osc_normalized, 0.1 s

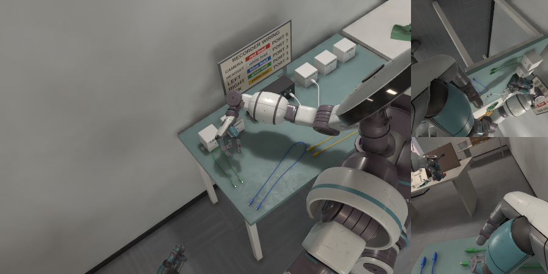R 621 -95 114, -66 44 -61, 54 84 1, 11, tips 22 36 153, 23 80 155, 8 54 93. L 537 432 216, -3 -91 41, -3 41 91, 11, tips 21 -36 153, 23 -80 155, 9 -54 93. Base. Camera -42 661 1560, 45 -42 -79, -82 -53 -19

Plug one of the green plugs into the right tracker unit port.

[0.000, 0.000, 0.000, 0.000, 0.000, 0.000, 0.82, 0.000, 0.000, 0.000, 0.000, 0.000, 0.000, 0.000, 0.000, 0.000, 0.000, 0.000, 0.000, 0.000, 0.000, 0.000, 0.82, 0.000, 0.000, 0.000, 0.000, 0.000, 0.000, 0.000, 0.000, 0.000, 0.000, -0.007, 0.006]
